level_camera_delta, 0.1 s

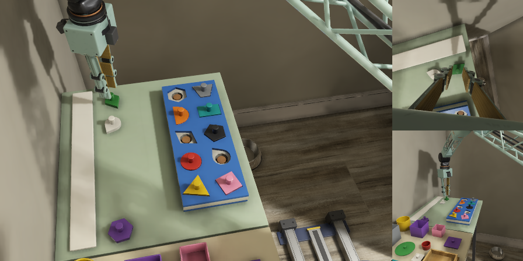R -258 797 792, 1 100 0, 23 0 97, 34. Camera 1644, 0 79 62, 100 0 0

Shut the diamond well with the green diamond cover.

R500500500500500501500
